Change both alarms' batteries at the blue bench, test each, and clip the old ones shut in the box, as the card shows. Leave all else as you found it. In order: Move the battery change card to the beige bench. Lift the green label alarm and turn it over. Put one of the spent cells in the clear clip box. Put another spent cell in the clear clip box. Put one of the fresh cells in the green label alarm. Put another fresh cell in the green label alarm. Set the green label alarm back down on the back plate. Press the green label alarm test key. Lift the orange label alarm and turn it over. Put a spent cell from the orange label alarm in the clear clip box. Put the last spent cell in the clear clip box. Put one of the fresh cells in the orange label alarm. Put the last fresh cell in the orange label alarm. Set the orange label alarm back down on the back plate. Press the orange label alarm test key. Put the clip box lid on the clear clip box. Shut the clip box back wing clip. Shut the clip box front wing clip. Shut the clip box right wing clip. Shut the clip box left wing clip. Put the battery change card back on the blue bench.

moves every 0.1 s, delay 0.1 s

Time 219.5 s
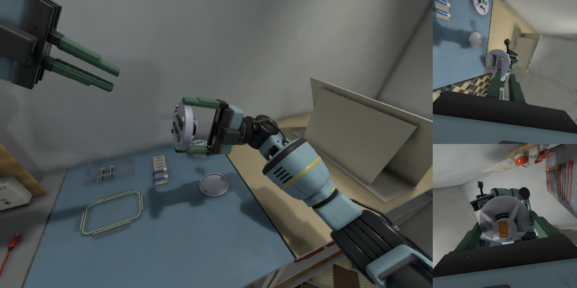C537 R483545330412467466471594484099e574588289 L464521325573560533556420520018e378541273

R498479495495499518500 L523514508
R498482496496499515500 L510509505
R499487497497499511500
R500493498498499506500 L500500500
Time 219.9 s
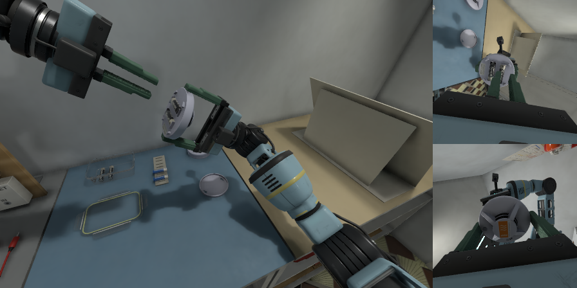C537 R483536328425443467448582477099e565594286 L475526328573559534556420520018e384542279

hold
hold
hold
hold
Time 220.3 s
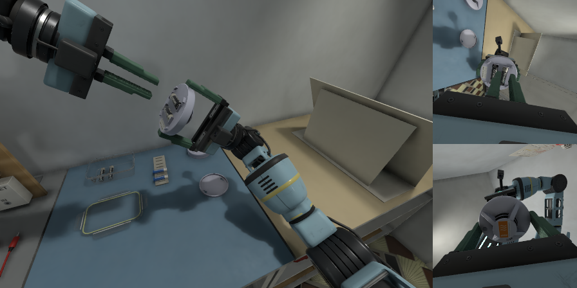C537 R483534328428439468444579475099e563595285 L475526328573559534556420520018e384542279

L507505501500500501500
L515510503499500501500
L517511504
L513510504
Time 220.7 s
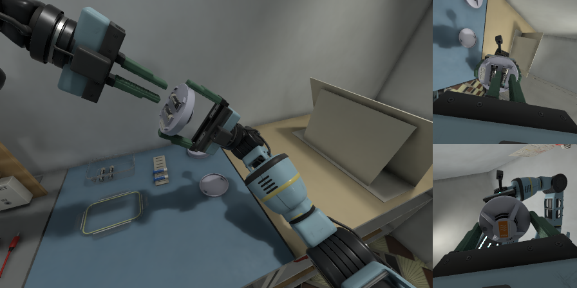C537 R483534328428439468444579475099e563595285 L479528329573560533557420521018e386543280

L509507503
L507505502
L504503501
hold
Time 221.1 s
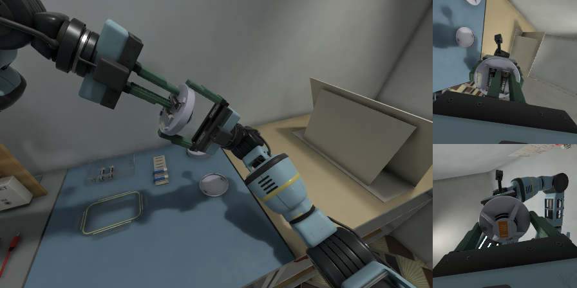C537 R483534328428439468444579475099e563595285 L483531331573560533557420521018e388544283

L500501500500500500491
hold
hold
hold
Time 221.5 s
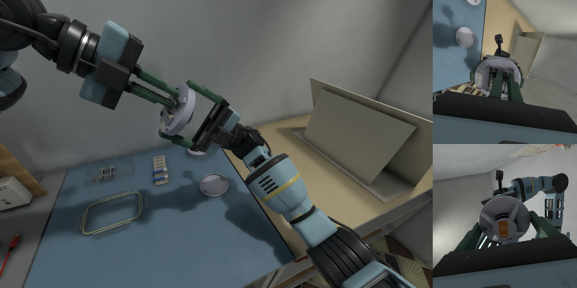C537 R483534328428439468444579475099e563595285 L483531331573560533557420521012e388544283

hold
L500499499501498501500
L499498498503496501500
L498497498504495501500
L498497498504495501500
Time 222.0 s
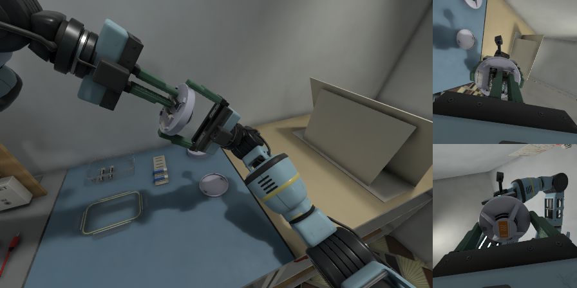C537 R483534327428439467444579475099e563595285 L483531330570560538557420521012e388543282

L498497498504495501500
L499498498503496501500
L499499499501498501500
L500499499500500500510
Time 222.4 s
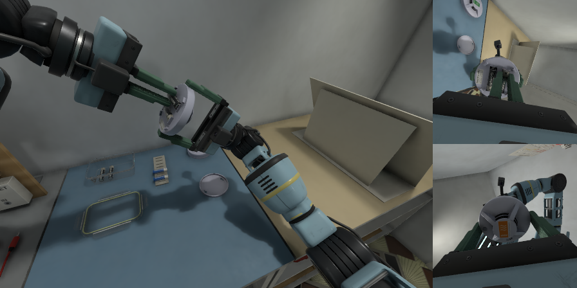C537 R483534327428439467444579475099e563595285 L482530330566559546557420521012e386542281

L500499499500500500505
hold
hold
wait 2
L500501501499501500500
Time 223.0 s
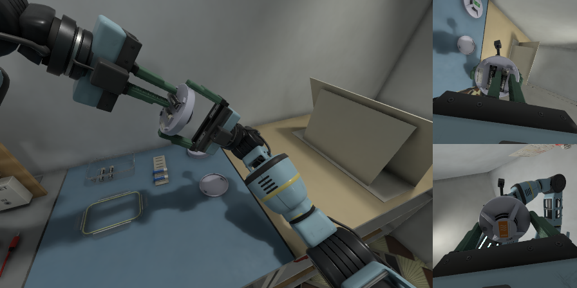C537 R483534328428439468444579475099e563595285 L482530329566559546557420521017e386542281

L502503502495506498500
L504504502492511497500
L504503502495508498500
L502502501498503499500
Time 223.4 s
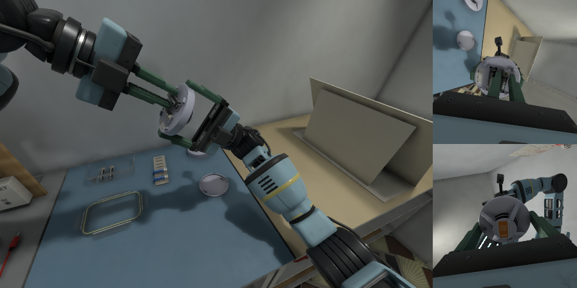C537 R483534328428439468444579475099e563595285 L483531330571560536557420521017e388543282

hold
hold
L501500500500500500483
hold
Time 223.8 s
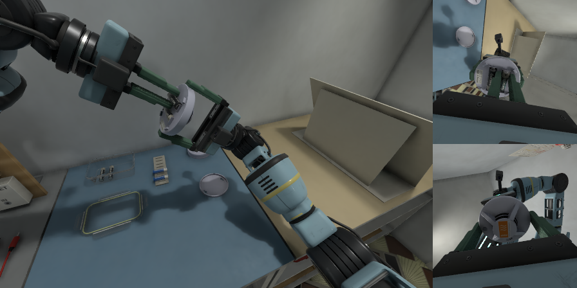C537 R483534328428439468444579475099e563595285 L483531330573560533557420521017e388544283

hold
L500500500
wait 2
L499499500
L498498499
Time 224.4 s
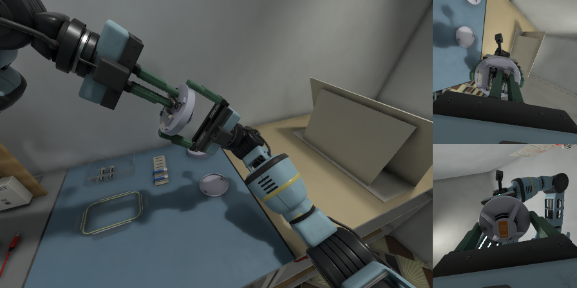C537 R483534328428439468444579475099e563595285 L483531330573560533557420521013e388544283

L496496499
L494495498
L492493497
L488492497500500501500
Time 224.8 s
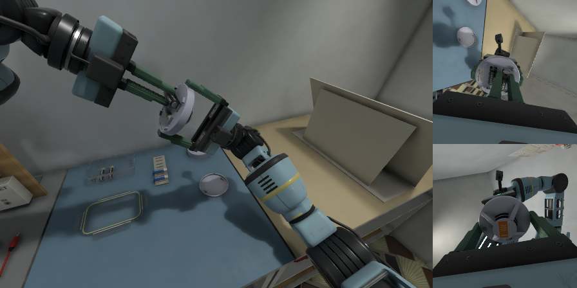C537 R483534328428439468444579475099e563595285 L481530329573560533557420521013e387544282

L477496499499500503500
R500500500499499500500 L467503503497500506500e486496488
R499500500492493497500 L464519511495500510500e490498491
R499499500484486493500 L465533519494500513500
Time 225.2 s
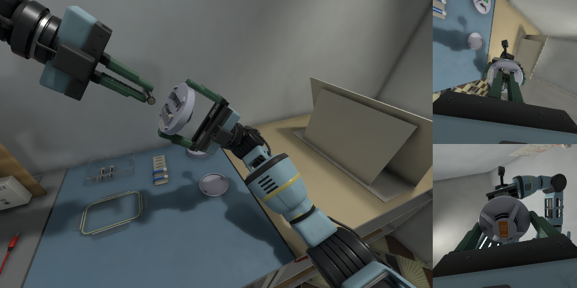C537 R483534327428438468445579472099e563594285 L470529330568566532562425523013e383541278

R501499500475478489500 L466539523494501514500
R500502500467472485500 L465541524494501514500
R500500500464469483500 L465540523494500514500
R500499500463469483500 L466540523494500514500
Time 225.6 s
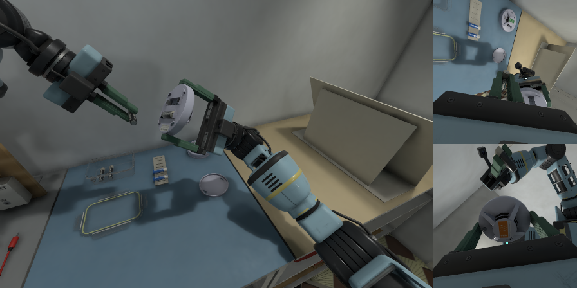C537 R483534327428439467478564427099e567592287 L455546340554581524576441529013e382544278

R500500500463469484500 L466539523494500515500
R500500500463469484500 L466539523494500515500
R500500500463468484500 L465538523494500514500
R501500500463468484500 L465538523495500514500
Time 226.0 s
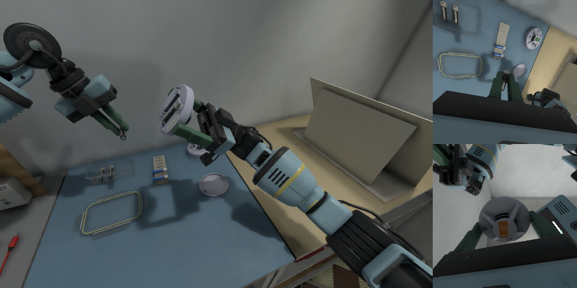C537 R483534328428438468531513406099e573587290 L440563351535592515586461533013e385545280

R500500500463469483500 L465538523495500514500
R500499500463469483500 L465538523494500515500
R500499500463468484500 L465537523494501515500
R500500500463468484500 L467535523495501514500
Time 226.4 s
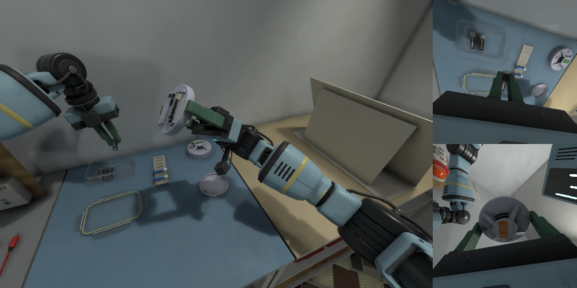C537 R483534327428439468566454440099e577581292 L424580361515599506592484535013e392546285

R500500500463469484500 L472529519496500512500
R501500500465470484500 L479521514497500509500
R500500500471475487500 L489511508499500505500
R500499500479482491500
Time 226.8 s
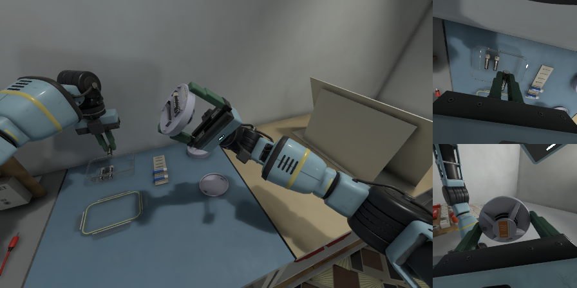C537 R483534328428439467563423506099e580574295 L413592368500600499594500535013e403547292

R500500499489491495500
hold
R500500500499500500500
hold
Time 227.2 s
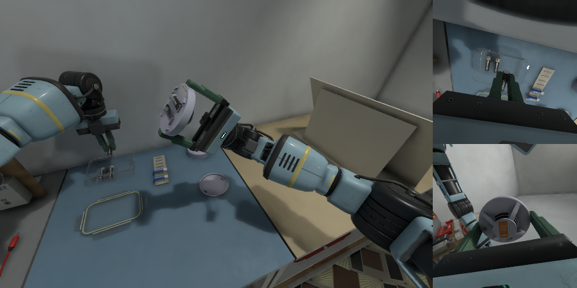C537 R483534327428439468556421525099e581572295 L413592368500600500594500535013e404547292

hold
L501512500
L502526500
L502536499
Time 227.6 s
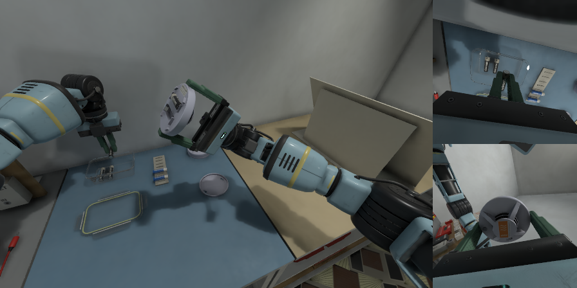C537 R483534328428439468556421525099e581572295 L413596369500600500594500535013e404548292

L501539499
L500534499
L500523500500500500510
R500499500500499500500 L501511500500500500504
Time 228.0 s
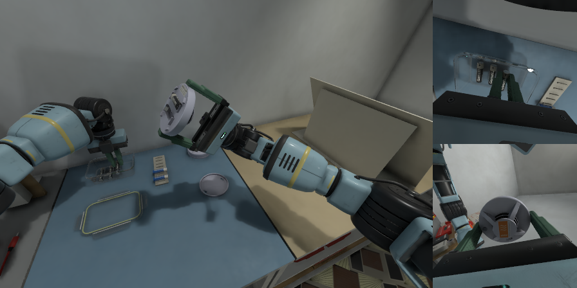C537 R483534328428439468556421525099e581572295 L413611368500600500593500536013e404555292

hold
hold
L499500500
hold
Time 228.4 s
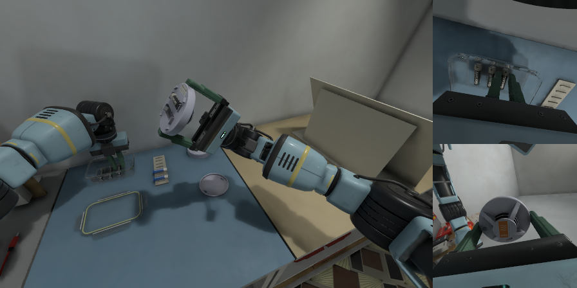C537 R483534328428439467556421525099e581572296 L414613368500600500593500536017e404557292

hold
hold
L500490500
L501479500
L503467499501500499500
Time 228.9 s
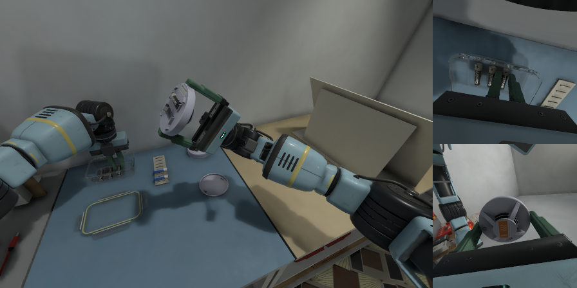C537 R483534328428439468556421525099e581572295 L414611368500600500593500536017e404556292

L506461495501500497500
L513459489503500494500
L521460484504500491500
L526461480504500489500
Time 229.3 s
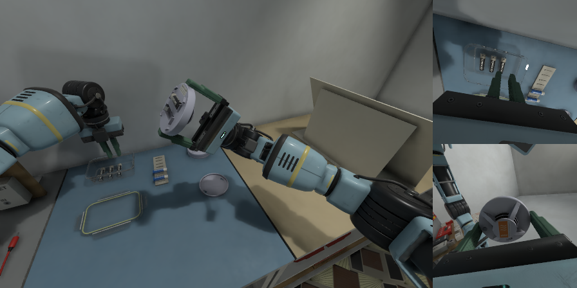C537 R483534328428439468556421525099e581572295 L417595366504600503593495535017e398550289

L528461479504500488500
L528461479504500488500
L528461479504500488500
L528461479504500488500
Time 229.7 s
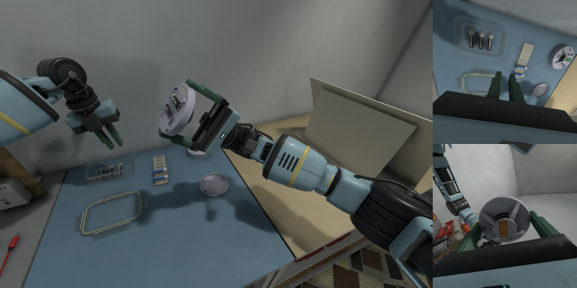C537 R483534328428439468556421525099e581572296 L428578357520597509591478534017e389548283

L528461479505500488500e487492489
L528460479505500488500
L528460479504500488500
L528460479504500488500
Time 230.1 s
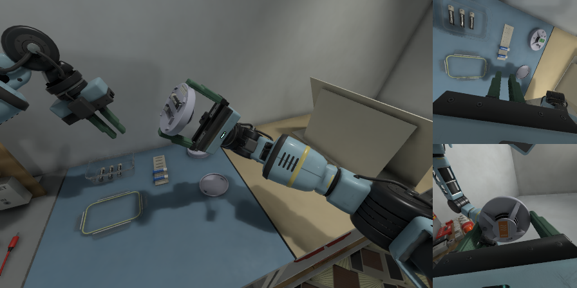C537 R483534328428439468556421525099e581572296 L440561347537592517586460532017e384544279

L528460479505500488500
L527460479505500488500
L527460479504500488500
L527460479504500488500
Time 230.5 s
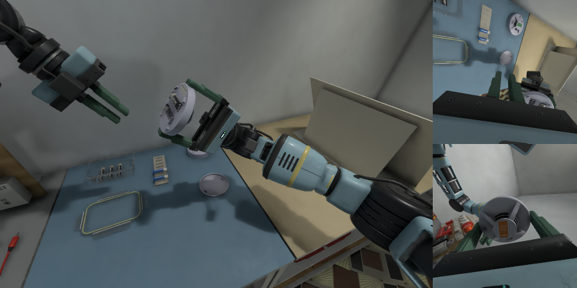C537 R483534328428439468556421525099e581572296 L452543337552582523577443528017e382542277

L528460479505500488500
L532465482505500487500
L535473486505500487500e504495503
L531491496505500489500
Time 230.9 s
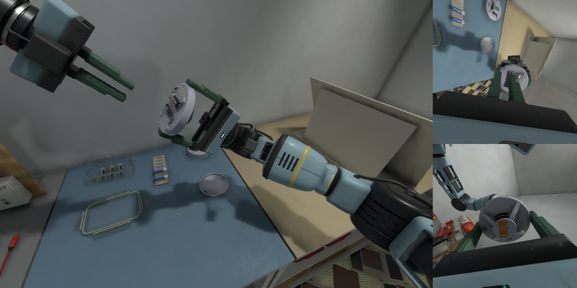C537 R483534328428439467556421525099e581572296 L465526328566570529566428524017e383539277

L523505504504500492500
L513509506
R500500500
hold
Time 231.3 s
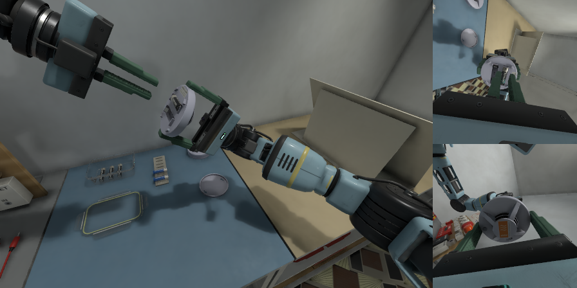C537 R483535328428439468556421526099e581572295 L475526328573560532557420520017e384542279

hold
hold
hold
hold
L508506500500500499500
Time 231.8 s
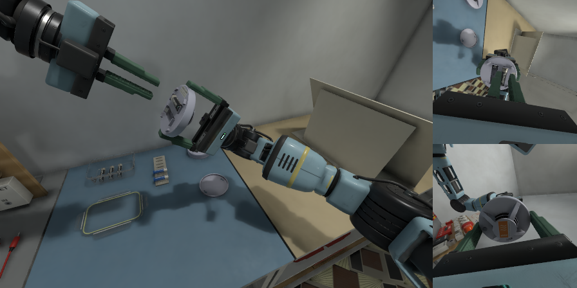C537 R483535328428439468556421525099e581572295 L475526329573560532557420520017e384542279

L515511501500499498500
L516512502500499498500
L513509503
L510507502500500499500
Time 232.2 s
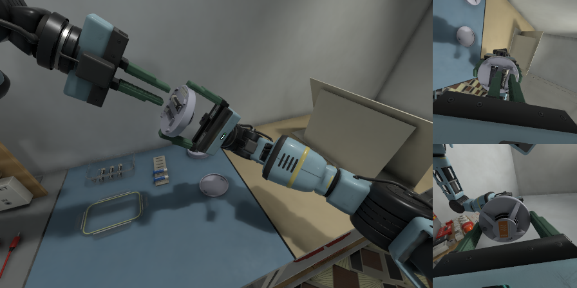C537 R483535328428439468556421525099e581572295 L480530329574558533555419520017e385544280

L507506502
L504504502
hold
hold
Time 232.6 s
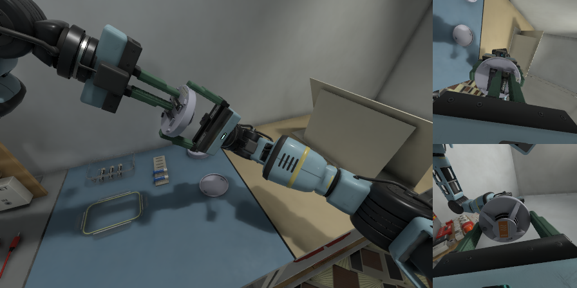C537 R483535328428439468556421525099e581572295 L483532330575558533554418520017e387545282

L501500500500500500493
hold
hold
L501501500
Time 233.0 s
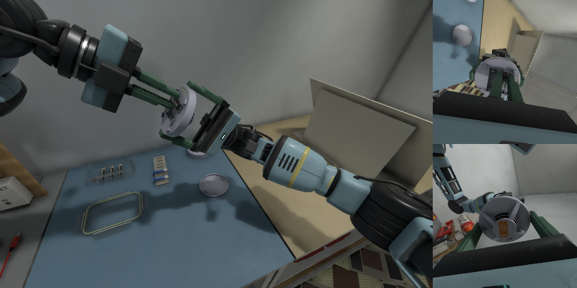C537 R483535328428439468556421525099e581572295 L483532330575558533554418520012e387545282

L501501500500500500497
L500500499501498500497
L498498498503496501497
L498497497504495501497
L498498497503495501500
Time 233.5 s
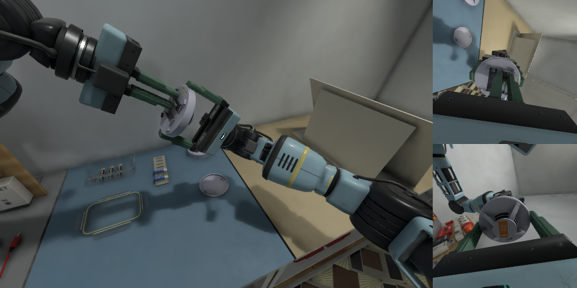C537 R483535328428439467556421525099e581572296 L483532330573558537554418520012e386545281

L498498498503495501500
L499498498503496501500
L499498499502498501500
L500499499500499500505
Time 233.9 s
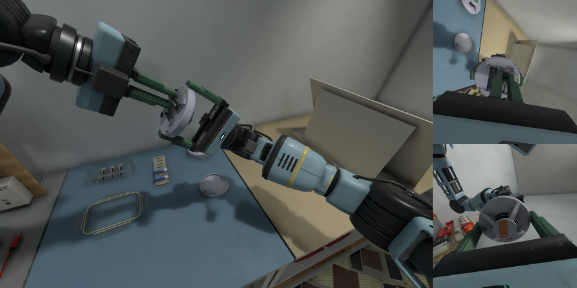C537 R483535327428439467556421525099e581572296 L482531329569557545554418520012e385543280

hold
hold
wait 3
L500501500500501500500
L502503501496506499500
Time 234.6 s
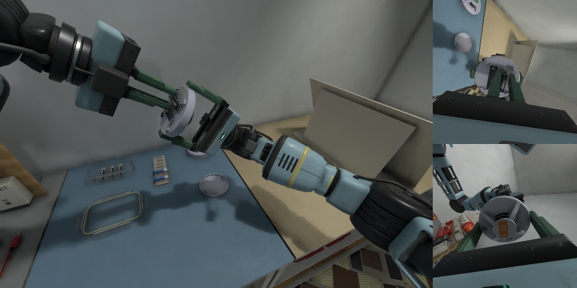C537 R483535328428439468556421525099e581572296 L482531329569557545554418521017e385543280

L504503503492511498500
L503502503494509498500
L502502501
hold
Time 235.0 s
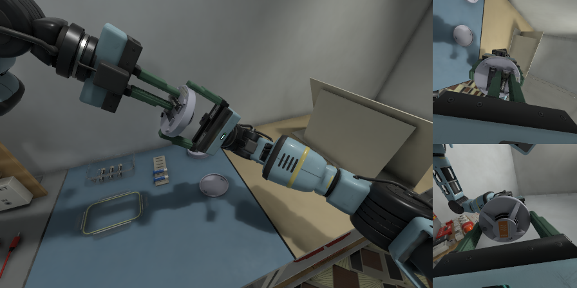C537 R483535328428439468556421525099e581572295 L483532330575558533554419521017e387545282

hold
hold
L501501500500500500483
hold
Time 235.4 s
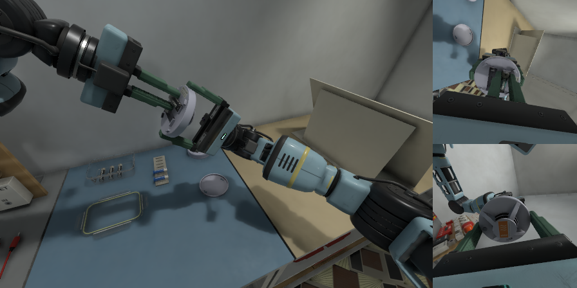C537 R483535328428439468556421525099e581572295 L484532330575558533554419521017e387545282

hold
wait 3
L499500500
L498499499
L496497499
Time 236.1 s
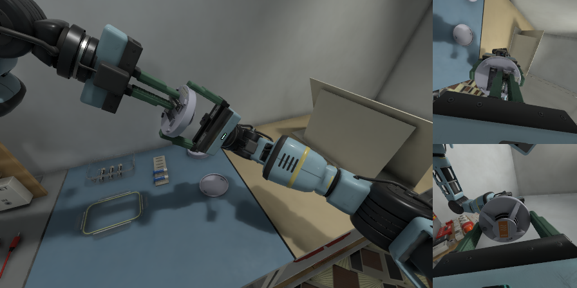C537 R483535328428439468556421525099e581572295 L483532330575558533554419521013e387545282

L494495498
L491493498
L487492497
L477496499499500503500
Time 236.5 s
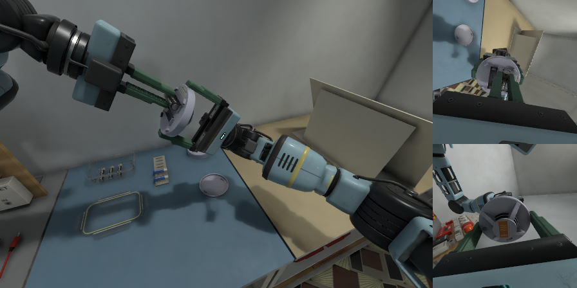C537 R483535328428439468556421525099e581572296 L481530329575558533554419521013e386545281

L468503503497500506500
L466518513496500510500
L469533521495501513500
L470540525494501514500
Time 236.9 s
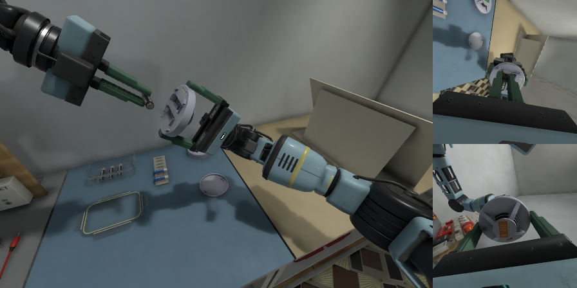C537 R483535328428439468556421525099e581572296 L469532331569565531561424523013e382544277

L470541526493500515500e503500503
L470540525494500515500
L470538524494500515500
L469539524494500515500
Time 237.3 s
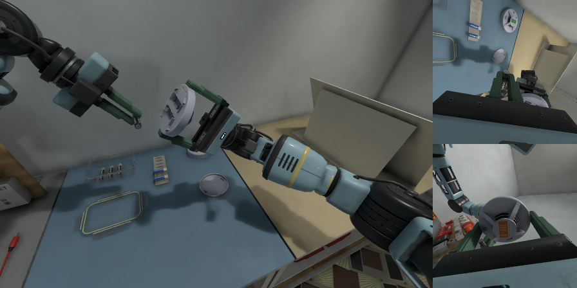C537 R483534328428439468556421525099e581572295 L456549342554581523576441529013e383545279

L469539525494500515500
L469539525495500515500
L469538524495501515500
L469538524494501514500
